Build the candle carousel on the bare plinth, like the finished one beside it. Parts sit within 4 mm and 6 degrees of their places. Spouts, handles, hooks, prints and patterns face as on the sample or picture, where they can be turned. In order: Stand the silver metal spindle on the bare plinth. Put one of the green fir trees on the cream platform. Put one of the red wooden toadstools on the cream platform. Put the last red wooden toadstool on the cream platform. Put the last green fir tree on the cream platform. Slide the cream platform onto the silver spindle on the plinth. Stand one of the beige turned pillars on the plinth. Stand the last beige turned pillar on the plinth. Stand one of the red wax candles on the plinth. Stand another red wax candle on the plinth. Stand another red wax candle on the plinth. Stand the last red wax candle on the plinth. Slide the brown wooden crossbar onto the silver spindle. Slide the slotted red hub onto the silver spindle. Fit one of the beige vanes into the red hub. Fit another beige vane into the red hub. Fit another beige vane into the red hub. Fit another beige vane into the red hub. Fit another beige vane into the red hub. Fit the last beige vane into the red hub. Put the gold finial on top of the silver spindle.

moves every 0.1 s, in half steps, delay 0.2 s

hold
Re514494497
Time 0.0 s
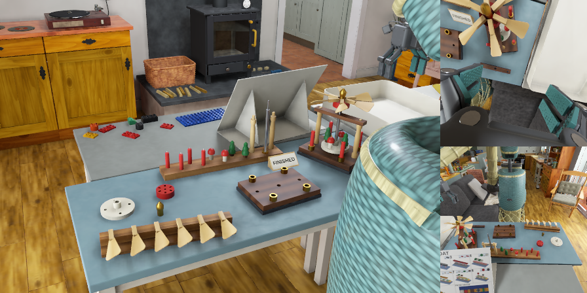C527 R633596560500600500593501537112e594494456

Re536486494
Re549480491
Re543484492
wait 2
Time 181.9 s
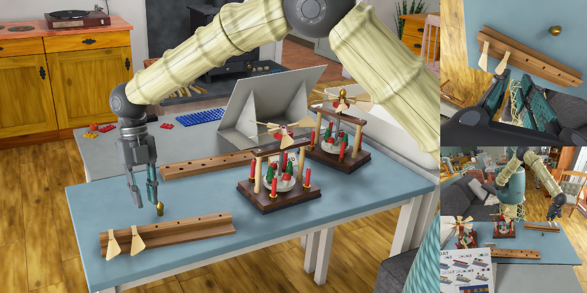C527 R450645460513594469593499538023e535528433

R487552489
R497534497498502500500
R500514500
hold
R500500500
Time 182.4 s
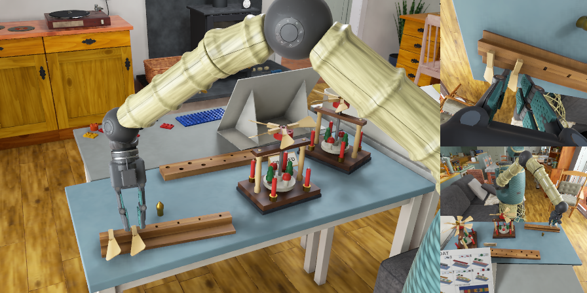C527 R446657457511593465595500530023e530536435

hold
R502502500
R502510500
R500516500
R500522500
R500522500
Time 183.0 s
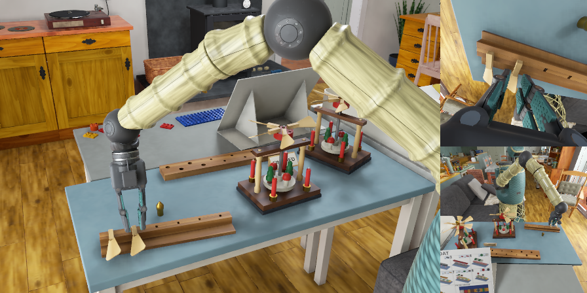C527 R446658457511593465595500530023e529537436

R500512500
hold
R500498500500500502477
hold
R500500500500500500500
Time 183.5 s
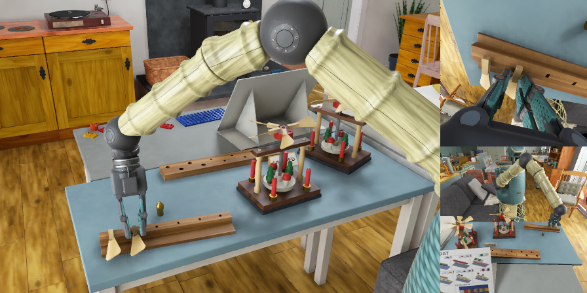C527 R446662458511593465595500530022e529538437

hold
hold
hold
R500486498
R500470498
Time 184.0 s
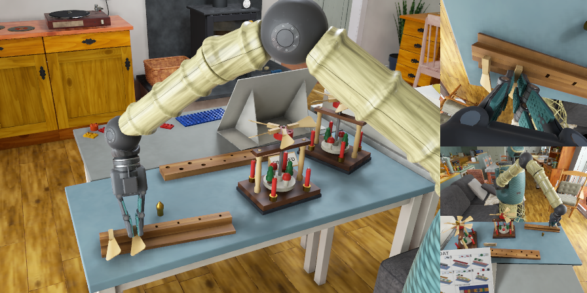C527 R446662458511593465595500530010e529538437

R502442500
R502418500
R502402502500498500500
R507396505500494498500
R520402514500484498500
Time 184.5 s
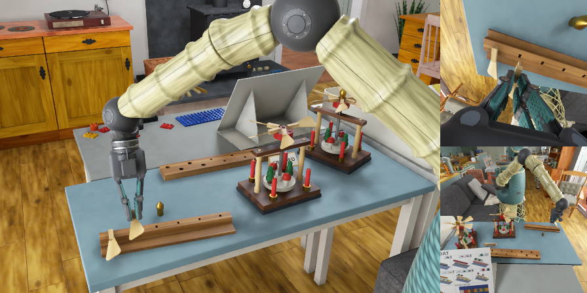C527 R446644458510593466595501530010e534530433

R532414524500474500500
R541438530498468500500
R544458533500464498500
R545474535500462498500
R544482533500462498500
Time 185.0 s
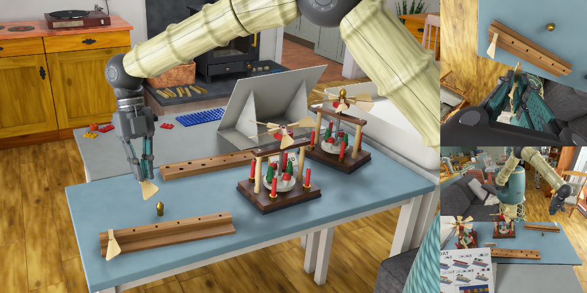C527 R455624464519593469585501553010e544521435

R546486533500462498500
R544486533500462498500
R544484533500462498500
R546484533502462500500
R546484533502464500500
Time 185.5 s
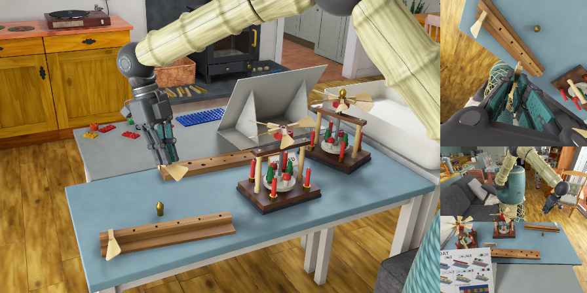C527 R468619474529593477560501580010e550517440

R544484533500464498500
R544484533500462498500
R544484533500462498500
R544482533500462500500
R544484533502462500500
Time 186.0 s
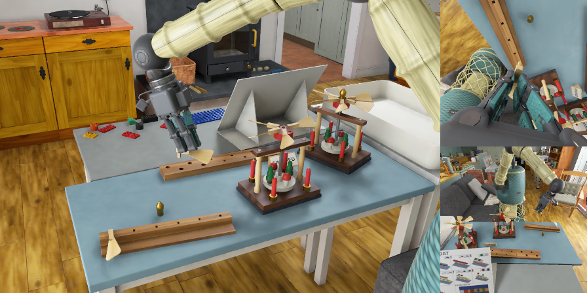C527 R480615483536593489528500596010e559512443

R546486533502464498500
R544484533500464498500
R544482533500464500500
R545484535500462500500
R544482533500462500500
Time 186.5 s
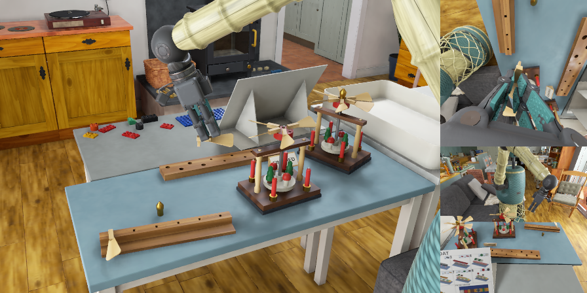C527 R494610493537593504489500599010e571506446

R544484533502464500500
R544484533502464498500
R544484531500462498500
R544484533500462500500
R544484533502464500500
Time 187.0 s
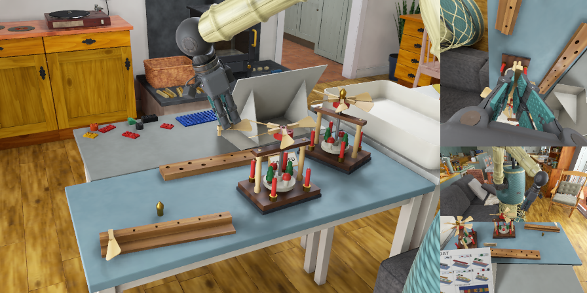C527 R505606502534593516458500591010e585501450

R544482533502464500500
R542484532500462500500e569490524
R544484533500462500500e572494527
R544484533500464500500e571496523
R544484531500464498500e572498521
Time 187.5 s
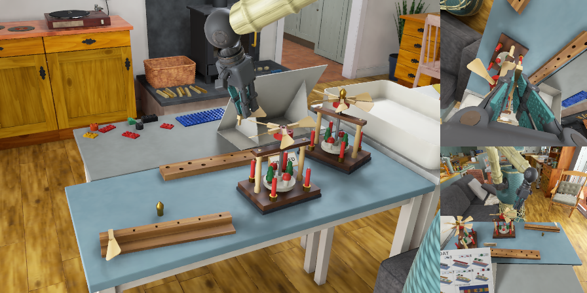C527 R517602512526593527428500570010e603497456

R542484532502462498500e574500520
R544486533502462500500
R544484533500464500500
R544486533500464500500
R544490533500464500500
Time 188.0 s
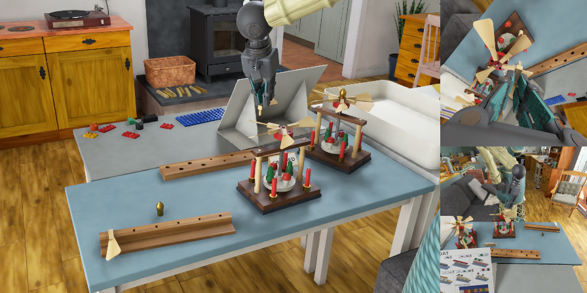C527 R529598521515592535408500540010e625498462

R542502532500464500500
R541520530502464500500
R532548524502472500500e553532537
R522564518500482500500
R510556510500490498500
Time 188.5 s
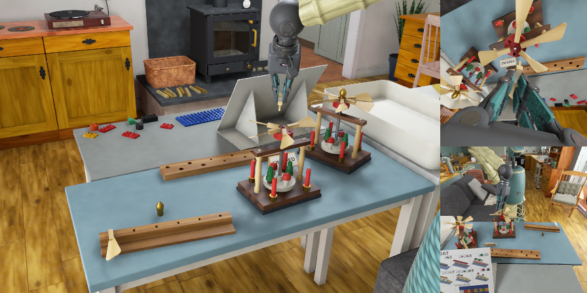C527 R540602529503592539400499508010e645505470

R502534502500496500500
R499514496
hold
R500502500
hold
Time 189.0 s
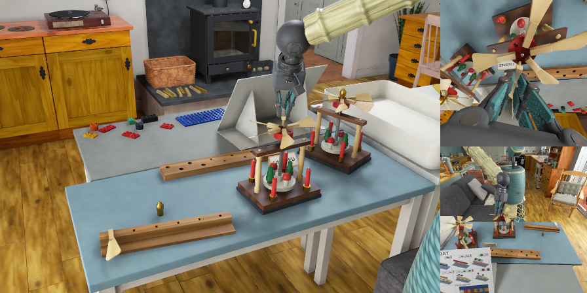C527 R542611530501592539400499504010e645507473

hold
hold
R502502500
R502506500
R500510498
R500514498
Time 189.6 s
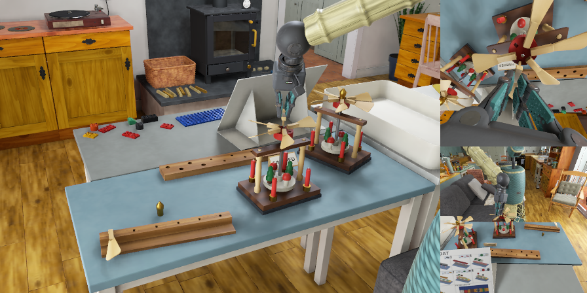C527 R542612531501592538400499504010e645507474

R500520500
R500524502
R500528502
R500528502
R500520500
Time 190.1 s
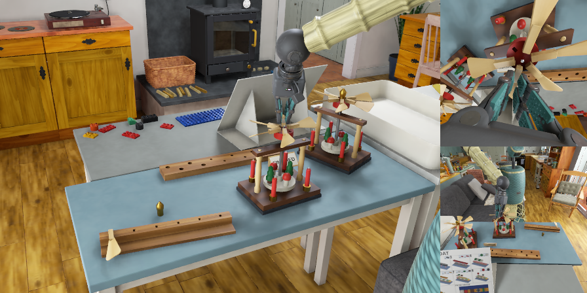C527 R542617531501592538400499504010e643508475

Re495506507
hold
hold
hold
R500508500
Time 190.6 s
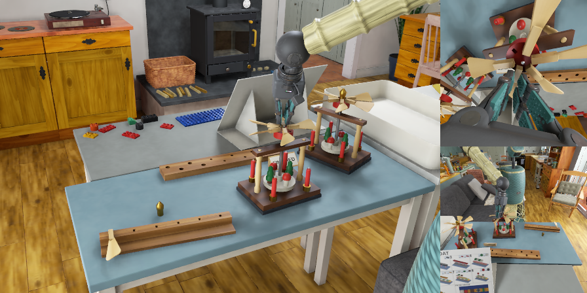C527 R542617531501593538400499504010e643509476

R500502500502500498510
R500500500502500500507
hold
hold
R500496498
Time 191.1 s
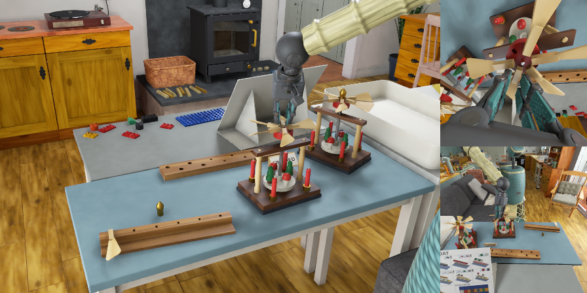C527 R542617531501592538400499504017e643508475

R500488500
R500472498
R495446495
R486428491498498498500e513492487
R463436473492496500500e495496497
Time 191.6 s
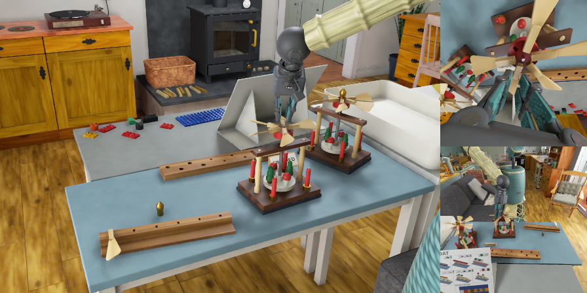C527 R542611531501592539400499504017e645507473

R439458458488496501500e470498503
R423492448485494499500
R418520443484492500506
R418534445484492500500
R418538445484494500500
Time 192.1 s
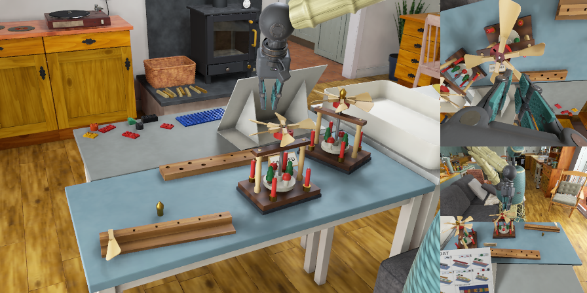C527 R525603519500596528400500499023e635507474

R418538443484494502500e430520524
R418538443484492502500e432526525
R420538444484492500500e427526522
R419540442484492500500
R418538443484494500500
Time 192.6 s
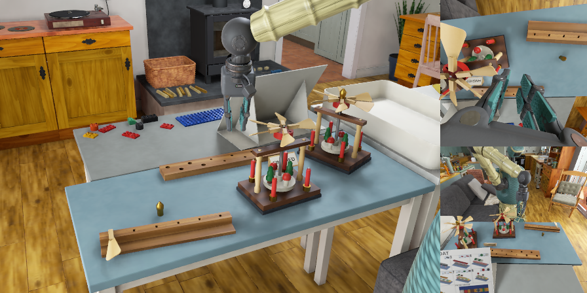C527 R503613503499599513400500492023e614512479

R420538444484494500500
R420538444484492500500
R418538443484492500500
R418538443484494500500
R418538443485494499500
